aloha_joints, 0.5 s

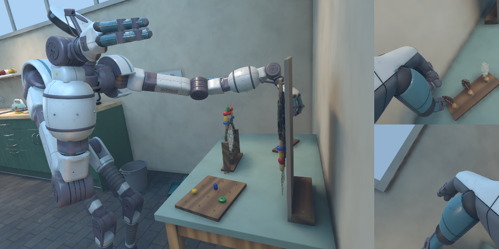R joints 68 14 4 132 19 -82 101, 740 -225 596, 73 68 3, 68 -73 -9, 119, tips 21 -14 152, 30 130 154, 6 130 155. L joints 88 48 -30 46 75 -72 -43, 889 638 174, 0 -1 -100, -91 41 -1, 26, tips 22 -34 153, 30 -80 155, 6 -82 154. Torso joints 424. Base. Camera 1161 -660 501, -58 77 -25, 81 57 -13
[1.536, 0.838, -0.515, 0.798, 1.307, -1.254, -0.742, 0.22, 0.022, -0.034, 0.153, 0.030, -0.080, 0.155, 0.006, -0.082, 0.154, 1.180, 0.253, 0.072, 2.305, 0.331, -1.434, 1.757, 1.00, 0.021, -0.014, 0.152, 0.030, 0.130, 0.154, 0.006, 0.130, 0.155, 0.424, 0.000, 0.000, 0.000]

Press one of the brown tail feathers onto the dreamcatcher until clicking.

[1.563, 0.819, -0.520, 0.734, 1.297, -1.248, -0.795, 0.22, 0.022, -0.035, 0.153, 0.030, -0.081, 0.154, 0.006, -0.081, 0.154, 1.179, 0.252, 0.073, 2.305, 0.332, -1.432, 1.757, 1.00, 0.021, -0.014, 0.152, 0.030, 0.130, 0.154, 0.006, 0.130, 0.155, 0.424, 0.000, 0.000, 0.000]
